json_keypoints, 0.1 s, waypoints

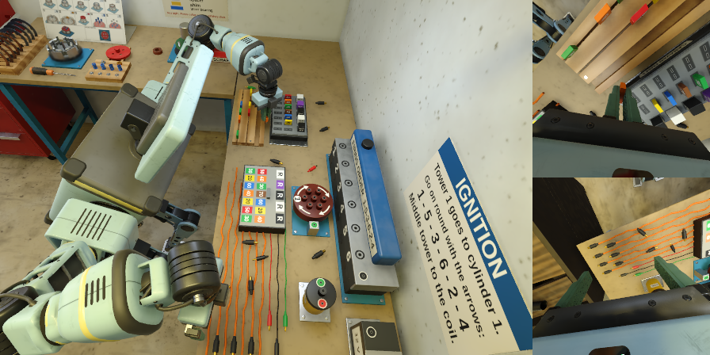R 440 -373 268, 0 0 -100, 0 100 0, 110. L 438 383 100, 0 0 -100, 70 71 0, 8. Base. Camera 543 -495 912, -5 58 -81, 98 17 6
{"right": {"points": [440.3, -372.6, 388.3, 440.3, -437.6, 268.3, 440.3, -307.6, 268.2]}, "left": {"points": [438.3, 383.2, 219.6, 447.3, 393.1, 99.6, 428.0, 373.5, 99.7]}, "base": [0.0, 0.0, 0.000]}

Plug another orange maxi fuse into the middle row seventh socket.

{"right": {"points": [440.5, -372.6, 388.3, 440.4, -437.5, 268.3, 440.4, -307.5, 268.3]}, "left": {"points": [522.5, 392.1, 210.5, 523.2, 401.9, 90.5, 523.4, 381.9, 90.5]}, "base": [0.2, -0.1, 0.000]}
